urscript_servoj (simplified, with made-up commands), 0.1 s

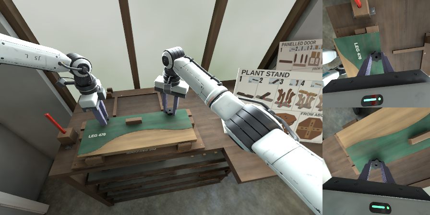R joints 70 -11 -50 41 43 -100 56, 576 10 87, 0 0 -100, 29 96 0, 35. L joints -59 144 31 91 -61 53 137, 498 300 87, 0 0 -100, 96 26 0, 35. Torso joints 376. Base. Head 6 46. Camera 150 8 547, 69 7 -72, 10 -100 0
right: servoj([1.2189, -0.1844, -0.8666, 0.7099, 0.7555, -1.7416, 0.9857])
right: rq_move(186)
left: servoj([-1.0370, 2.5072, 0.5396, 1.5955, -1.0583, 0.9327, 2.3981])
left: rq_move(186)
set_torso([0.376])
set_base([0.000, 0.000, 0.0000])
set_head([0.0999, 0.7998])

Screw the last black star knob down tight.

right: servoj([1.2183, -0.1835, -0.8665, 0.7127, 0.7555, -1.7426, 0.9870])
right: rq_move(206)
left: servoj([-1.0511, 2.4841, 0.5733, 1.6004, -1.0928, 0.9541, 2.1143])
left: rq_move(255)
set_base([0.000, 0.000, 0.0001])
set_head([0.0974, 0.7998])
